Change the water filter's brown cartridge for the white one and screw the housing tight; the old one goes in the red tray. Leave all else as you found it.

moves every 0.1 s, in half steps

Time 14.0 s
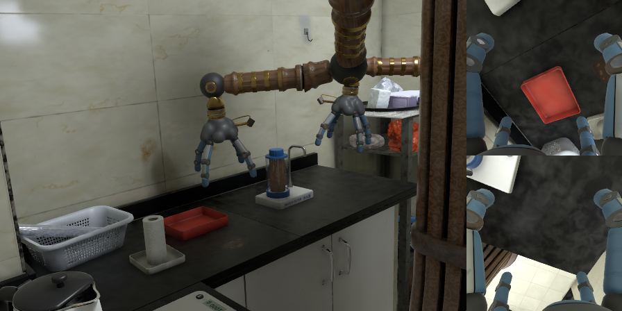C512 R601583676488599506595510530195t500390679i609500679m500609679r391500679e708512638 L486589613506599509584500446195t500610679i610500679m500390679r390500679e583509585

R499498496 L500498497t500499500i499500500m500501500r501500500
R493486495500496500500t500506500i494500500m500494500r506500500 L498492494500508503500t500494500i494500500m500506500r506500500
R487466493500492497500t500512500i489500500m500489500r511500500 L494480492499520508500t500488500i488500500m500512500r512500500
R469446487499486496500t500511500i489500500m500489500r511500500 L492472491499528511500t500489500i488500500m500512500r512500500
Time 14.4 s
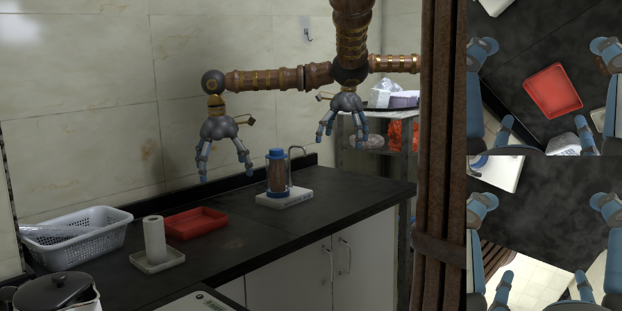C512 R599579676489599506594508534182t500400679i601500679m500601679r399500679e707511640 L486586613503600508578503438181t500601679i600500679m500400679r400500679e584510584

R448432480499478496500t500508500i489500500m500489500r511500500e451462553 L491470489499532511500t500491500i489500500m500511500r511500500
R428442471499474493500t500505500i489500500m500489500r511500500e430462560 L490470490499534511500t500494500i489500500m500511500r511500500
R411462467499476493500t500505500i489500500m500489500r511500500e413472555 L490470490499534511500t500495500i489500500m500511500r511500500
R401482464499480496500t500506500i489500500m500489500r511500500e402484544 L488468489500534513500t500495500i489500500m500511500r511500500
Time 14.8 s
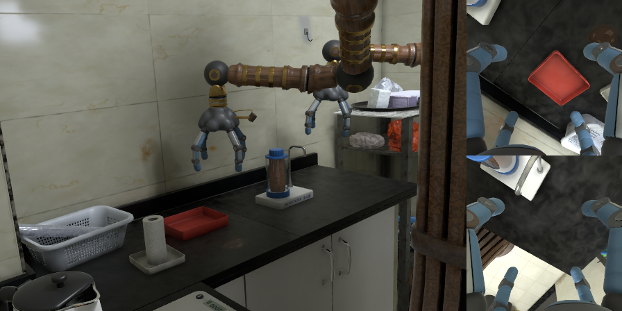C512 R585569670492600503587505549163t500407679i589500679m500589679r411500679e693504651 L484580611497600507562507422162t500593679i589500679m500411679r411500679e587515580

R400494463499482496500t500507500i489500500m500489500r511500500e400490535 L489470486500532513500t500493500i489500500m500511500r511500500
R400500460499480496500t500508500i489500500m500489500r511500500e395494526 L490474488500532513500t500492500i489500500m500511500r511500500
R402502462499480496500t500508500i489500500m500489500r511500500e396494521 L491480486502532512500t500491500i488500500m500512500r512500500
R402502462500482497500t500509500i489500500m500489500r511500500e395490516 L491482489503534510500t500491500i488500500m500512500r512500500
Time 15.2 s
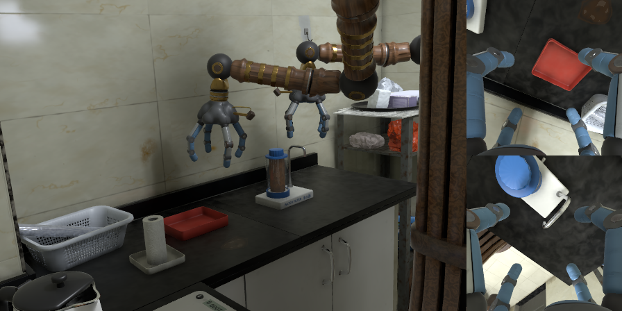C512 R561569662497600501578502563137t500417679i574500679m500574679r426500679e670501658 L481574609488599510536513408136t500582679i573500679m500427679r427500679e588520575

R400502463500482497500t500509500i489500500m500489500r511500500e392488510 L491488489504534512500t500491500i488500500m500512500r512500500
R400502463500482497500t500509500i488500500m500488500r512500500e392488503 L491490489506532511500t500491500i488500500m500512500r512500500
R402502462500482497500t500509500i488500500m500488500r512500500e393486499 L493490488506532511500t500491500i488500500m500512500r512500500
R417500467499484498500t500510500i488500500m500488500r512500500e411488495 L493490488506532511500t500490500i488500500m500512500r512500500
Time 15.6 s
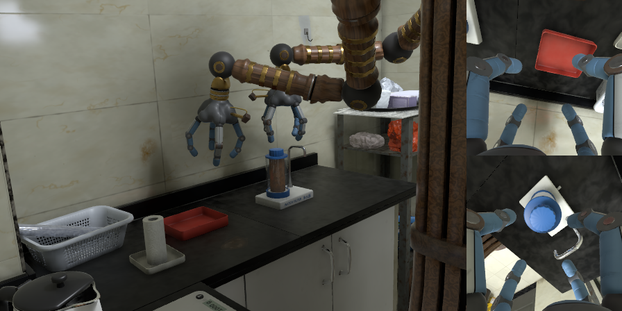C512 R542570655500600500570500572115t500427679i562500679m500562679r438500679e646498659 L479572607484597516513518403113t500572679i561500679m500439679r439500679e589526569

R441500476500488500500t500511500i487500500m500487500r513500500e435492493 L491492489507532512500t500488500i494500500m500506500r506500500
R469500487501494502500t500512500i488500500m500488500r512500500 L491492489506532511500t500488500i494500500m500506500r506500500
R489498493t500512500i494500500m500494500r506500500 L494492489505530509500t500488500i496500500m500504500r504500500
Rt500513500i496500500m500496500r504500500 L496494493505520506500t500497499i495500499m500505499r505500499e490512488
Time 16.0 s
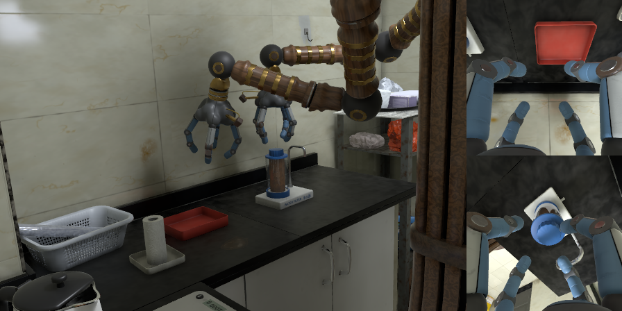C512 R533570651500600500566500575087t500442679i549500679m500549679r451500679e637497658 L477570606481595524487522403090t500557679i553500679m500447679r447500679e587533562

Rt500502499i497500499m500497499r503500499 L499498496503508503500t500490497i483500495m500517495r517500495
R502498499500500500500t500506498i488500497m500488497r512500497 Lt500496500i499500500m500501500r501500500
Rt500504500i499500500m500499500r501500500 L500498497500500500500t500493499i494500498m500506498r506500498
Lt500500501i508500502m500492502r492500502
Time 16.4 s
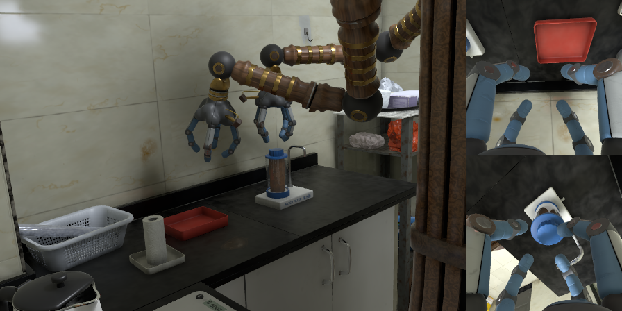C512 R533570651500600500566500575072t500451679i543500678m500543678r457500678e637497658 L477570606480595526483523404074t500549678i545500677m500455677r455500677e587534561

Rt500503501
L499500496
R502498496 L501498494
L501498494
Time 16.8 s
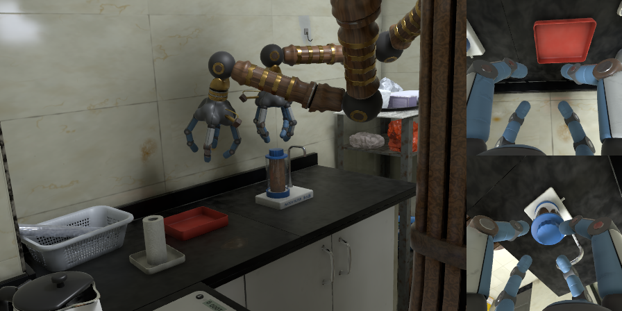C512 R533570651500600500566500575073t500453679i546500679m500546679r454500679e637497658 L477570605480595526483523404081t500550678i550500678m500450678r450500678e587534561

hold
R500498497
hold
R502502499
R504516505500506500500
R505532509500512500500
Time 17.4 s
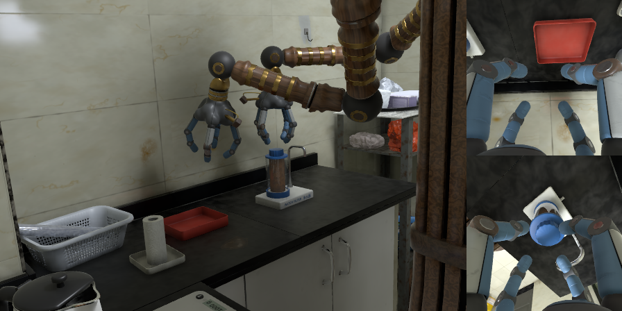C512 R534572652500600500568500573073t500453679i546500679m500546679r454500679e638498657 L477570605480595526483523404081t500550678i550500678m500450678r450500678e587534561

R505540509500512500500
R502544506500512500500t500504500i496500500m500496500r504500500e497518490
R501538502501510502500t500510500i491500500m500491500r509500500e495514491
R502530499501508502500t500513500i487500500m500487500r513500500
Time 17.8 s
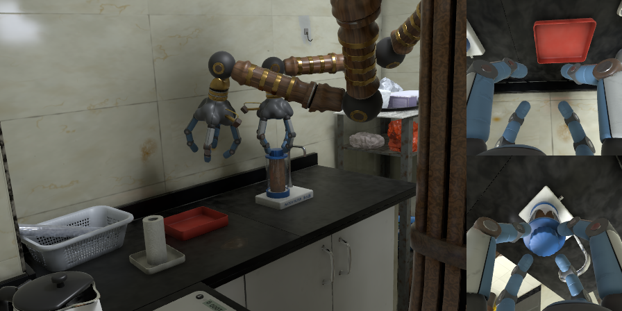C512 R534581654500600500574500567061t500460679i541500679m500541679r459500679e638502655 L477570605480595526483523404081t500550678i550500678m500450678r450500678e587534561

R500516497t500512500i488500500m500488500r512500500
Rt500507497i490500496m500490496r510500496
Rt500501500i499500500m500497500r503500500
Rt500505498i493500498m500493498r506500498
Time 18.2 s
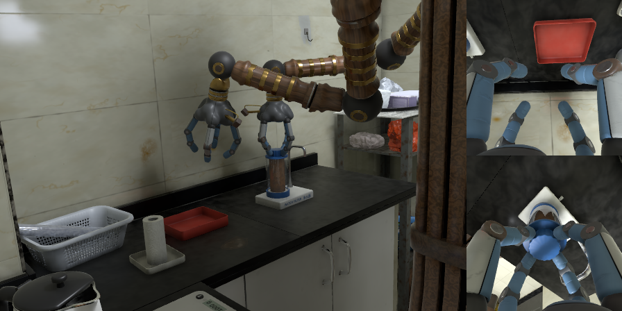C512 R534583654499600500575500567048t500466679i535500679m500534679r466500679e638504654 L477570605480595526483523404081t500550678i550500678m500450678r450500678e587534561

Rt500510496i486500495m500487495r512500495
Rt500516493i478500490m500478490r521500490
Rr521500490
Rt500514494i480500491m500480491r519500491
Rt500513494i482500491m501482491r517500492
Rt500512495i483500492m501483492r516500493
Rt500511495
Ri484500493m501484493
R500494497r515500494
hold
Rt500511496
hold
R500498497500496500500i485499493m501485493
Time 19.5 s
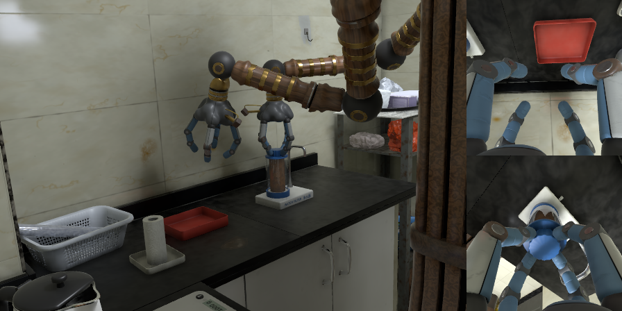C512 R534583654499600500575500567045t500468679i533500679m500533679r468500679e638504654 L477570605480595526483523404081t500550678i550500678m500450678r450500678e587534561

R502500499500488500500t500510496i485499494r514500494
R502502499502478499500t500509496i486499494m501486494r513500494
R500502497502470499500i487499495m502487495r512501495
R502502496500458500500i489497495m504488495r512503495e492482509
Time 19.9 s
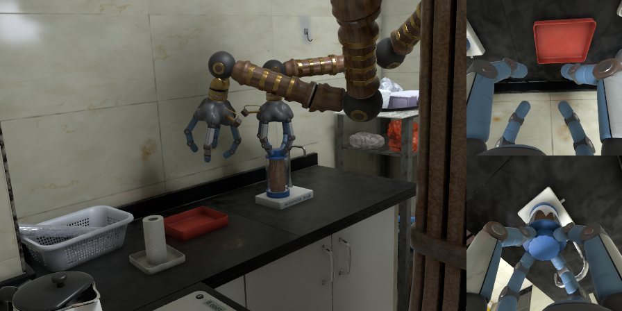C512 R534583654500600500564500577045t500468679i532503679m496533679r467497679e638502655 L477570605480595526483523404081t500550678i550500678m500450678r450500678e587534561

R502502496500446500500t500508496i489494495m507488495r512505495
R500502497500432500500i489491495m509488495r511508495
R500500497500414500500i489490495m510488495r511509495e490470513
R500500497500402500500t500510496i487490494m510486494r513510494
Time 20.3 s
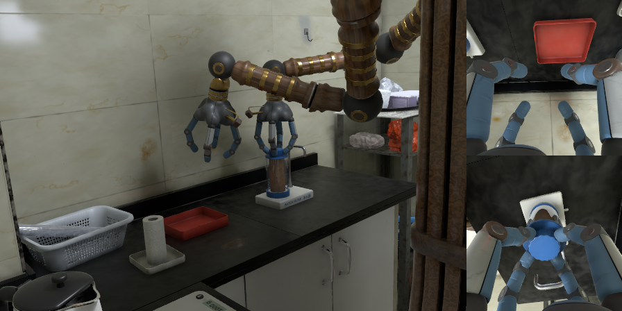C512 R534583654500600500520500598045t500468679i533502679m498533679r468498678e637497658 L477570605480595526483523404081t500550678i550500678m500450678r450500678e587534561

R500500497500400500500t500511496i484492493m507484493r514507494e487468513
R497500497500402500500t500512495i481495492m504483492r515505494
R497500497500402500500i481495492m502483492r513504494e485470510
R499500496500402500500m502484493r513504495
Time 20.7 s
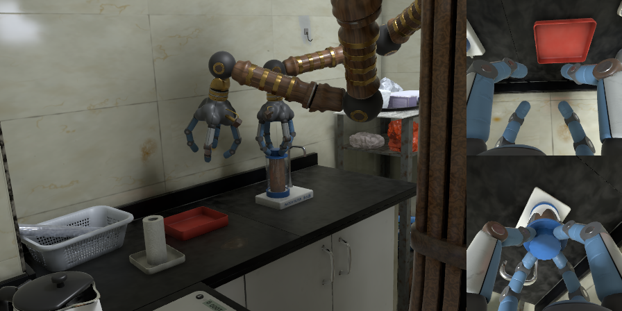C512 R534583654500600500456500590045t500468679i534500679m501532679r470500678e636490661 L477570605480595526483523404081t500550678i550500678m500450678r450500678e587534561

R498500494500404500500t500511495i482495493r512504495e485472507
R498500494500404500500
R498500494500402500500
R499500493500402500500e484476505
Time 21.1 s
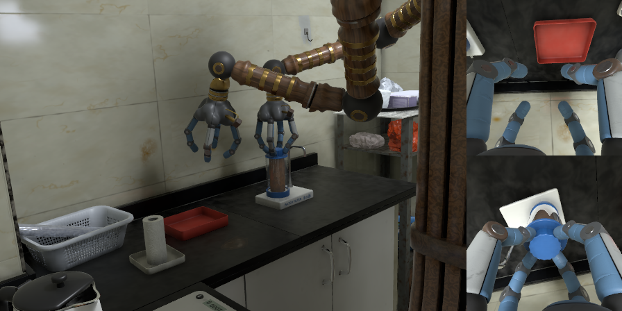C512 R534583654499600500404500528045t500468679i534500679m501532679r470500678e635484662 L477570605480595526483523404081t500550678i550500678m500450678r450500678e587534561

R499500493502404499500i483495493m503485493r511504495
R499500493502404499500
R502498493500404500500t500510496e487480503
R502498493500402500500m503485494
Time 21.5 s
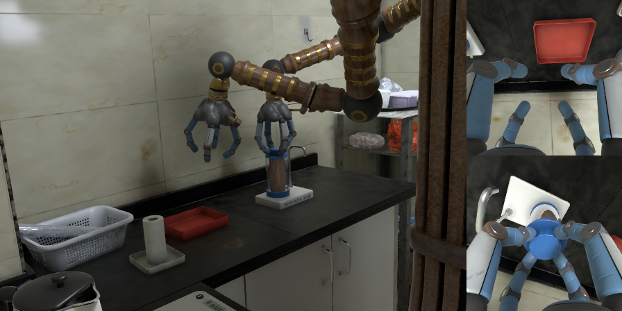C512 R534583654500600500410500457045t500468679i534500679m501533679r469500678e633479664 L477570605480595526483523404081t500550678i550500678m500450678r450500678e587534561

R502500493500402500500e486482501
R502498493500404500500
R503498495500404500500e481472502
R503498495500404500500m503486494r510503496
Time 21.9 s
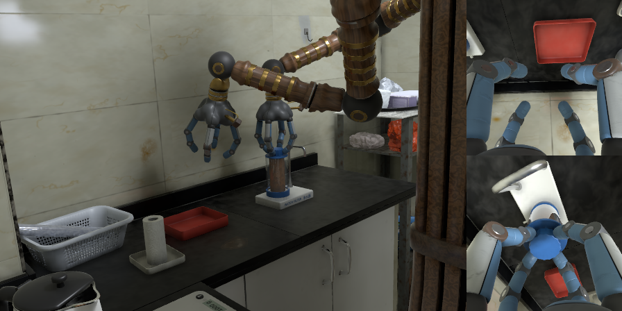C512 R533583654500600500462500407045t500468679i534500679m501532679r469500678e630473665 L477570605480595526483523404081t500550678i550500678m500450678r450500678e587534561

R503498495502404499500e484482500
R505498496500404500500i484495494r509503496e487486500
R505498496500402500500t500510496i485496494m503487494
R506498498500402500500e493486501
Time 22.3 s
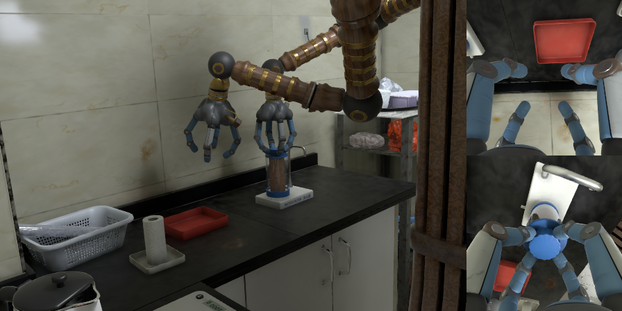C512 R533582654500600500534500406045t500468679i534500679m501532679r469500678e628469665 L477570605480595526483523404081t500550678i550500678m500450678r450500678e587534561

R504498499500404500500t500509496r508504497
R504498499500412500500t500505498i492498497m502493497r505502498
R504498499500426500500t500501500i499500500m500499500r501500500e494492499
R503498500500448500500t500499500i501500500m500501500r499500500
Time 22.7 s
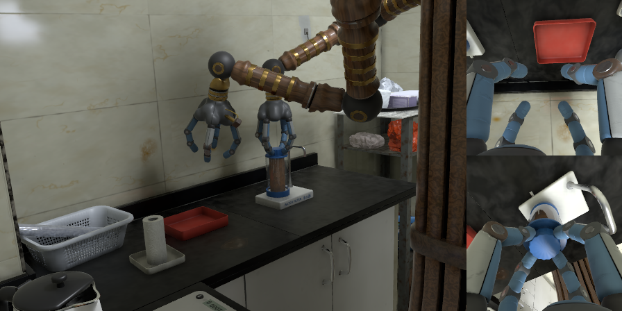C512 R534582653500600500581500442046t500467679i535500679m501533679r469500678e627467665 L477570605480595526483523404081t500550678i550500678m500450678r450500678e587534561

R503498500500476500500t500499500i502499500m501502500r499501500
R502500499500494500500t500498499m501502499r498501499
Rt500497500i503500500m501502500
Rt500494500i506500500m500506500r493501500
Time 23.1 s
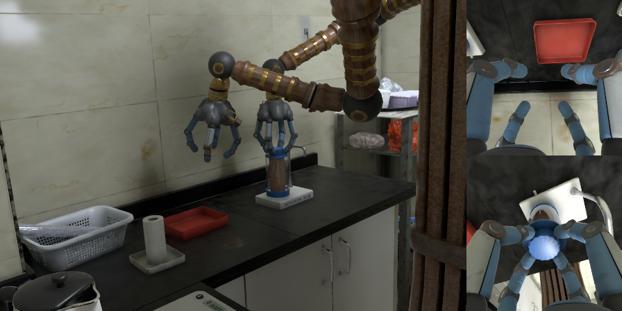C512 R534582654500600500590500456051t500464679i537500679m501535679r466499678e627466665 L477570605480595526483523404081t500550678i550500678m500450678r450500678e587534561

Ri504500500r492501500
Rr494501501
R501500494m499502500r498500500
hold
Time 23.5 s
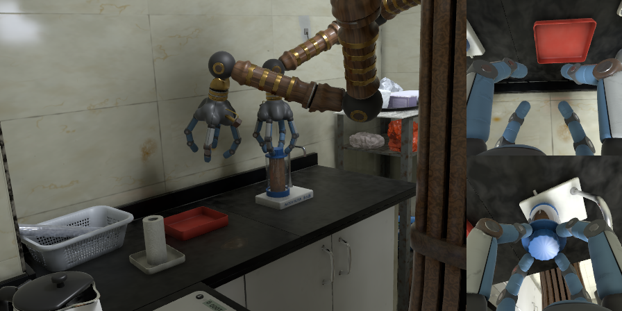C512 R534582654500600500590500456061t500459679i540500679m501540679r459500679e627466665 L477570605480595526483523404081t500550678i550500678m500450678r450500678e587534561

hold
hold
R500494500500516500500
R500492500500536500500
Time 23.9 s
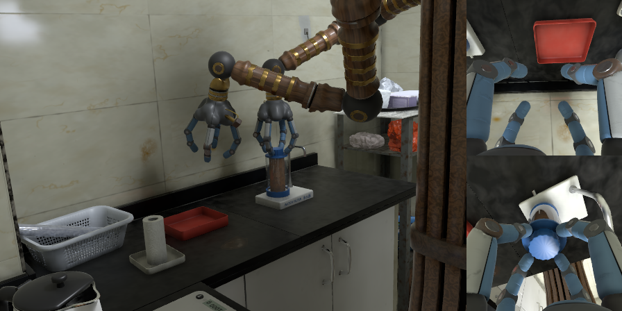C512 R534582654500600500588500452062t500459679i540500679m500541679r459500679e627466665 L477570605480595526483523404081t500550678i550500678m500450678r450500678e587534561

R500494497500560500500e512542496
R500498497500582500500
R502500499502592499500
R502498499502594499500e502518496
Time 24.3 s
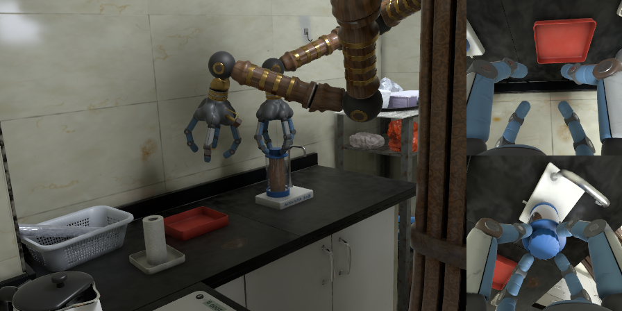C512 R534582654500600500540500408062t500459679i541500679m500541679r459500679e630473665 L477570605480595526483523404081t500550678i550500678m500450678r450500678e587534561

R500500497500594500500
R499498498500594500500e502518496
R500498497500594500500
R502498496502594499500
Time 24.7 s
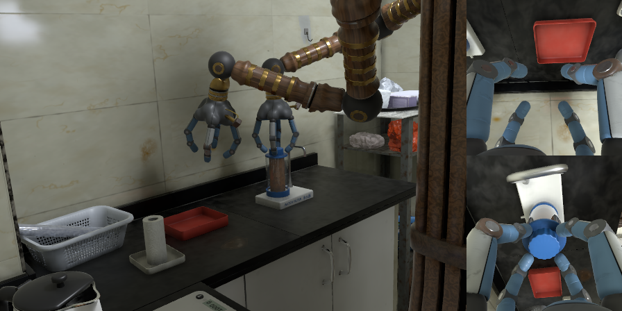C512 R534582654500600500469500405062t500459679i541500679m500541679r459500679e632477664 L477570605480595526483523404081t500550678i550500678m500450678r450500678e587534561

R500500497502592499500e501518494
R500500497500592500500
R500500497500594500500
R500498497500594500500e502522493
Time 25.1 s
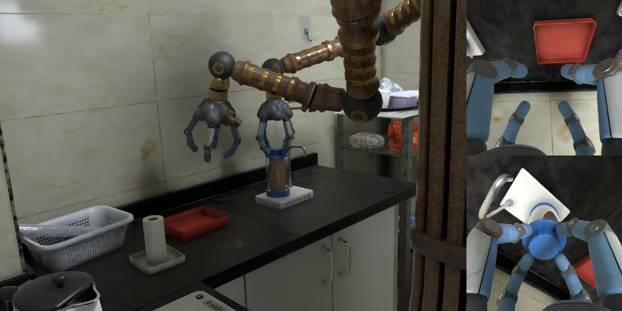C512 R534582654500600499414500449062t500459679i541500679m500541679r459500679e634482663 L477570605480595526483523404081t500550678i550500678m500450678r450500678e587534561

R500498497500594500500
R499498498500594500500
R500500497500596500500e502528490
R500500497502598499500
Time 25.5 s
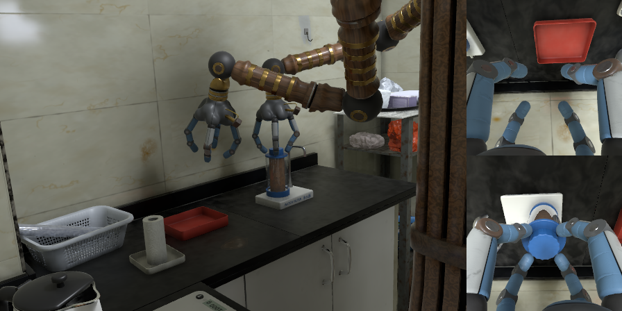C512 R534582654500600500402500520062t500459679i541500679m500541679r459500679e635487662 L477570605480595526483523404081t500550678i550500678m500450678r450500678e587534561

R503500497502598499500e502526490
R500500497501598502500
R500498497500598500500e503528487
R500498497500598500500
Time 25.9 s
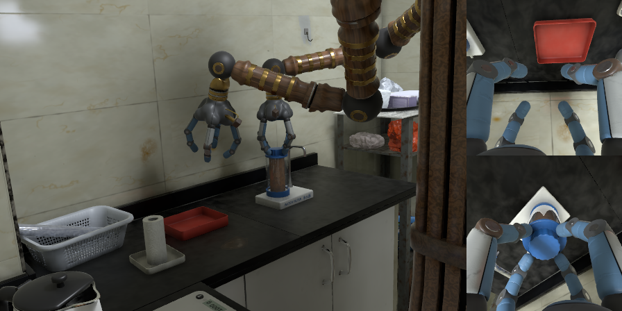C512 R534582654500600500435500576062t500459679i541500679m500541679r459500679e637494659 L477570605480595526483523404081t500550678i550500678m500450678r450500678e587534561

R500498497500598500500e501530486
R500500497500598500500
R500498497502598499500e499532483
R500500497502598499500
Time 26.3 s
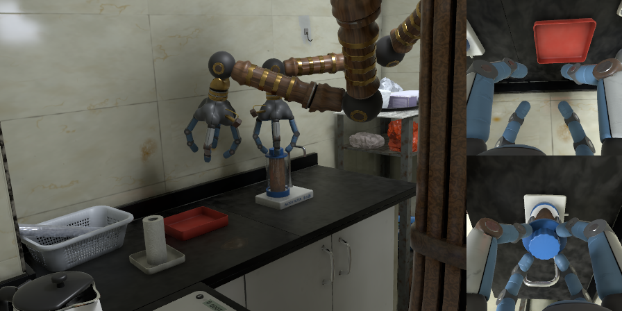C512 R534582654500600499504501600062t500459679i541500679m500541679r459500679e638501656 L477570605480595526483523404081t500550678i550500678m500450678r450500678e587534561

R500500497503598500500e499534480
R499500496501592502500t500505500i495500500m500496500r503500500
R500498497500576500500t500506500i494500500m500495500r509500500e497524484
R500498497500554500500t500506500i494500500m500495500r510500501
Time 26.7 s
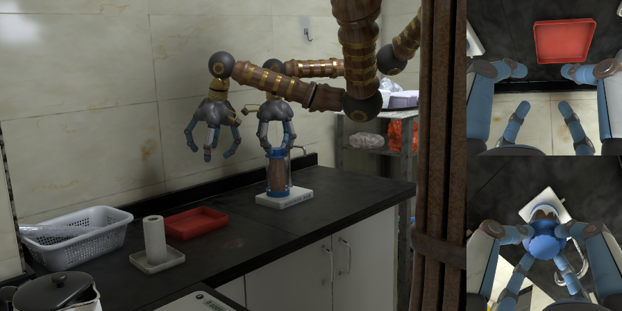C512 R534582654500600500570500571053t500464679i536500679m500537679r464500679e638508652 L477570605480595526483523404081t500550678i550500678m500450678r450500678e587534561

R500498497502528499500t500506500i494500500m500494500r505500500
Rm500494500r504500500
Rt500505498i492501497m500494498r507500497
Rt500510495i484501493m500487494r516499493
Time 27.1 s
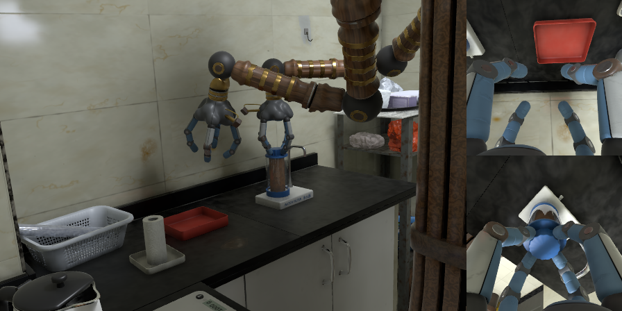C512 R534582654500600500575500566047t500467679i534500680m500533679r468500679e638509651 L477570605480595526483523404081t500550678i550500678m500450678r450500678e587534561

R502500499500490500500t500509495i486500493r514499493
R502498499500466500500t500507497i489500495m500491496r511499495
R500498497501440502500t500507497i489500495m501491496e497474515
R500496497501418502500t500508496i487499494m501490495r513500494
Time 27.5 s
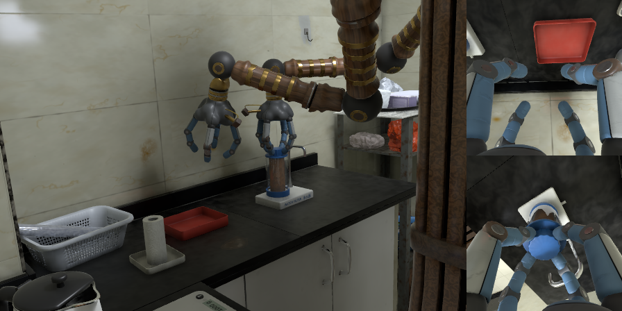C512 R534582654500600501550500587046t500467679i533500679m499533679r468499679e638507653 L477570605480595526483523404081t500550678i550500678m500450678r450500678e587534561

R500496497500404500500t500509496i486499494m502489495r514501494e494464521
R500496497499400498500
R500496497500400500500t500510496i484499493m502486494r516500493e490462519
R500496497500402500500t500510495i484499492
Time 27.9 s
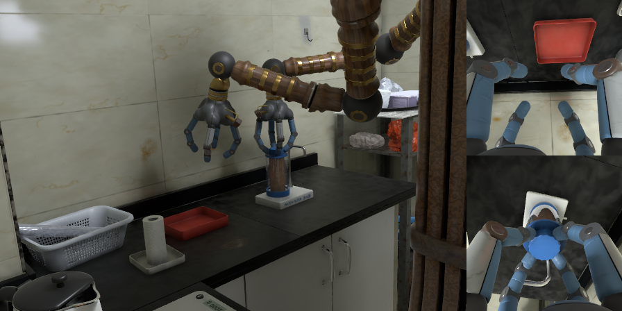C512 R534582654500600500486500599045t500468678i533500679m499533678r468500679e638499657 L477570605480595526483523404081t500550678i550500678m500450678r450500678e587534561

R500496497500402500500e491466515
R500496497500400500500
R500496497500400500500e489468512
R500496497499402498500t500512495i482498491m502484492r519500491
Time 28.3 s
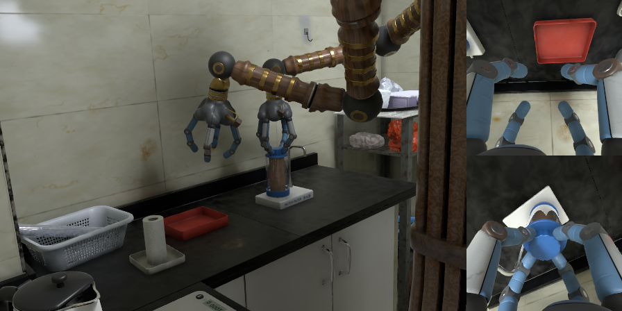C512 R534582654500600501416500554045t500468678i533500678m499533678r468500679e636492660 L477570605480595526483523404081t500550678i550500678m500450678r450500678e587534561

R500496497499404498500i481498491m502483492e489470509
R500496497498406501500
R500496497500406500500e491474508
R502496496500404500500
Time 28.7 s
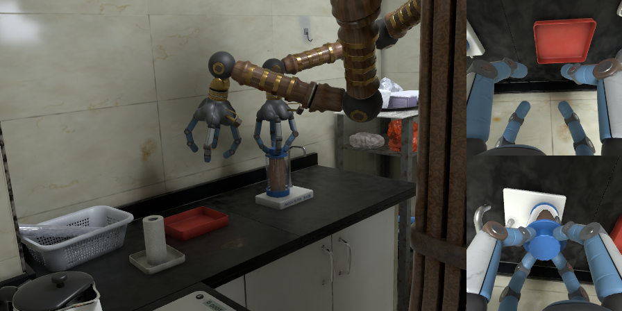C512 R534582654500600500401500485045t500468678i532500678m499532678r468500678e635485662 L477570605480595526483523404081t500550678i550500678m500450678r450500678e587534561

R500496497500404500500e487474506
R500496497499406498500
R500496497500406500500
R502496496500406500500i482498492m502485493r518500492e490480503
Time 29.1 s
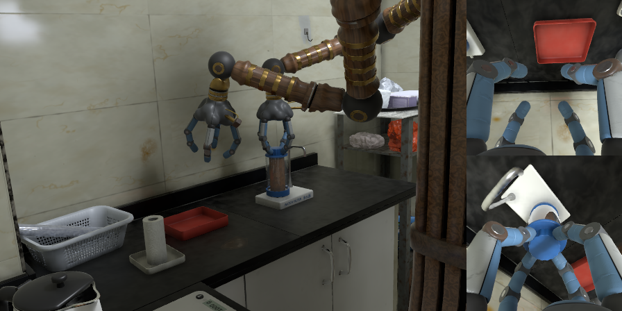C512 R534582654500600500436500423045t500468678i532500678m499532678r468500678e633481663 L477570605480595526483523404081t500550678i550500678m500450678r450500678e587534561

R502496496500404500500
R500496497500404500500e481466505
R502496496500406500500
R502496496500406500500e484476503
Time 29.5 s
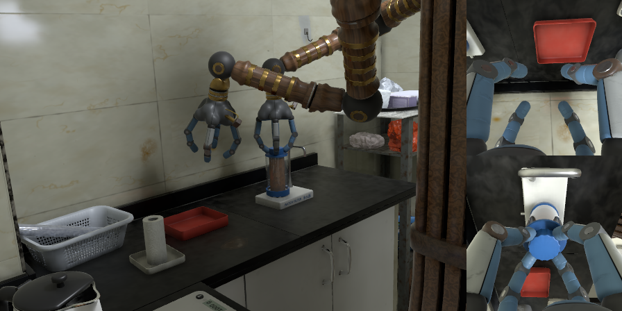C512 R534582654500600500503500400045t500468678i532500678m499532678r468500678e631474665 L477570605480595526483523404081t500550678i550500678m500450678r450500678e587534561

R500496497499406498500
R500496497500404500500e487484500
R503496497500404500500
R503496497500410500500t500507497i489499495m501491496r511500495
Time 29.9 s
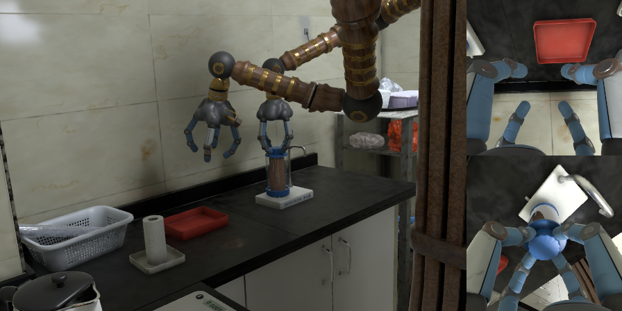C512 R534582654500600500569500427045t500468678i533500679m499532678r468500678e629470665 L477570605480595526483523404081t500550678i550500678m500450678r450500678e587534561

R502496499500420500500t500501499i498500499m500498499r502500499e492490499
R502496499502440499500t500499500i501500500m500501500r499500500
R500496497502470499500t500499500i501500500m500501500r499500500
R500498497500492500500t500498500i502500500m501502500r499501500
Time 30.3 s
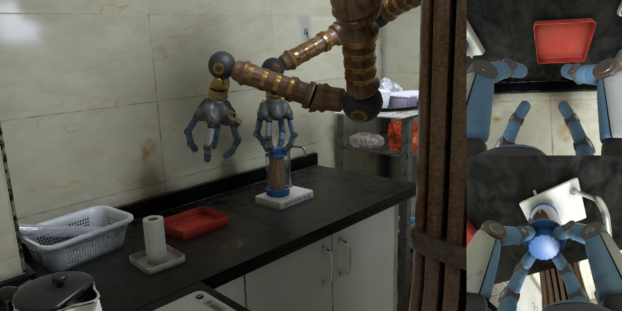C512 R534581654500600500590500456048t500466679i534500679m499534678r466499679e628468665 L477570605480595526483523404081t500550678i550500678m500450678r450500678e587534561

Rt500498500i502500500m501503500r498501500
Rt500494500i506500500m501506500r494501500
Rr494500500
hold
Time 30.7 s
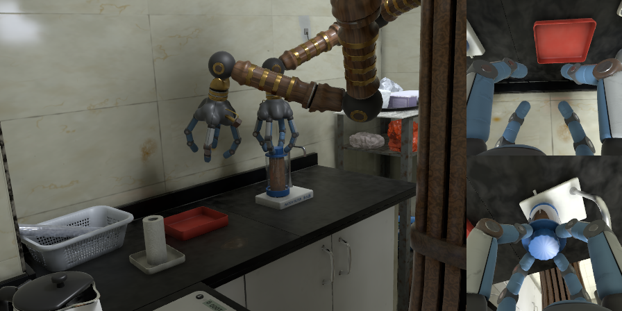C512 R534581654500600500590500456060t500460679i540500679m500539678r461500679e628468665 L477570605480595526483523404081t500550678i550500678m500450678r450500678e587534561

R502496499500504500500
R502494499500520500500r499500500e506522498
R500494497500556500500e513544494
R502498496500586500500
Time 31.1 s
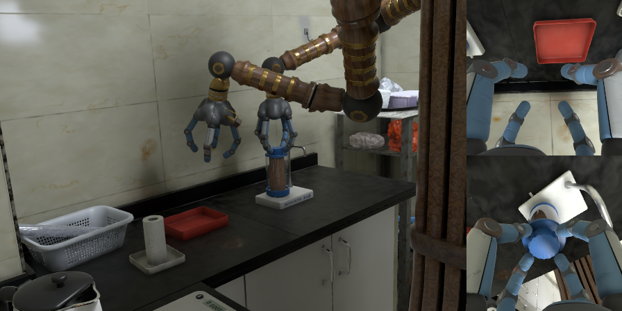C512 R534581654500600500573500432061t500459679i541500679m500540678r460500679e631472665 L477570605480595526483523404081t500550678i550500678m500450678r450500678e587534561

R500500497500596500500
R500500497502596499500e501520494
R500500497502596499500
R500498497500596500500e502518496
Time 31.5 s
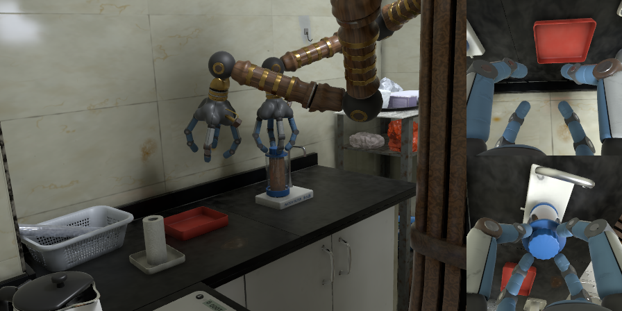C512 R534581654500600500508500400061t500459679i541500679m500540678r459500679e632478664 L477570605480595526483523404081t500550678i550500678m500450678r450500678e587534561

R500500497500596500500
R500498497500596500500
R500498497500596500500e502524493
R500500497500596500500
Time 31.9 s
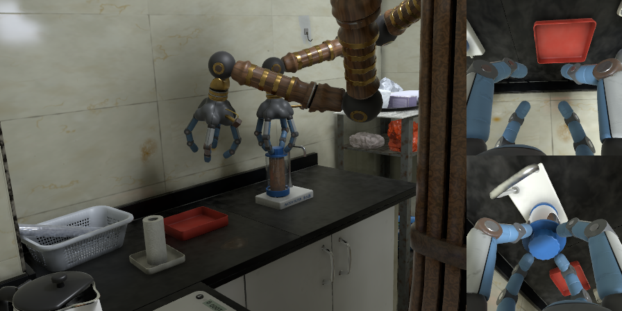C512 R534581654500600499439499421061t500459679i541500679m500540678r459500679e634482663 L477570605480595526483523404081t500550678i550500678m500450678r450500678e587534561

R500500497502596499500
R502500499502596499500e501524492
R500498497500594500500
R500498497500594500500
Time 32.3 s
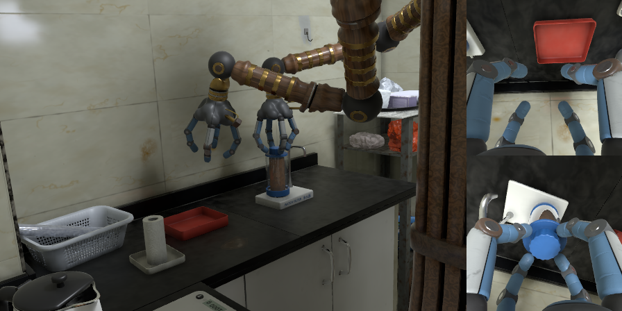C512 R534581654500600500404500473061t500459679i541500679m500540678r459500679e636488661 L477570605480595526483523404081t500550678i550500678m500450678r450500678e587534561

R500500497500596500500e503528487
R500500497500596500500
R500498497500596500500e500528487
R500500497502596499500
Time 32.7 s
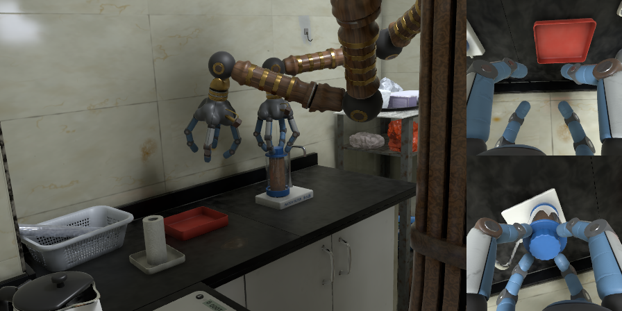C512 R534581654500600499415500553061t500459679i541500679m500540678r459500679e637495659 L477570605480595526483523404081t500550678i550500678m500450678r450500678e587534561

R500498497502596499500
R499500496501596502500e500532484
R500498497501598502500
R500498497500600500500e499534480
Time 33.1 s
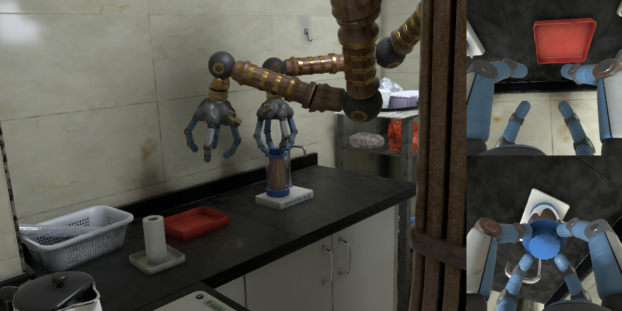C512 R534581654500600500465500594061t500459679i541500679m500540678r459500679e638502655 L477570605480595526483523404081t500550678i550500678m500450678r450500678e587534561

R500500497500600500500
R500500497502594499500t500505500i495500500m500497501r505500500e496532480
R500500497502578499500m500491501
R500498497500554500500t500505500i495500500m500494500r505500500
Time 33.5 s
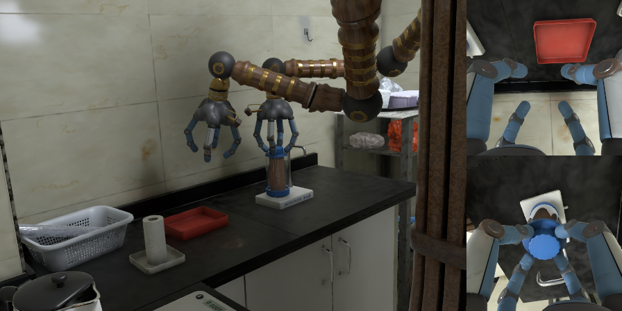C512 R534581654500600500538500592052t500464679i537500679m500536679r463500679e638510651 L477570605480595526483523404081t500550678i550500678m500450678r450500678e587534561

R500498497501526502500t500505500i494500500m500494500r505500500
Rt500505500i495500500m500496500r505500500
Rt500506497i491500496m500490496r509500496
Rt500512494i481500491m500479490r518500491
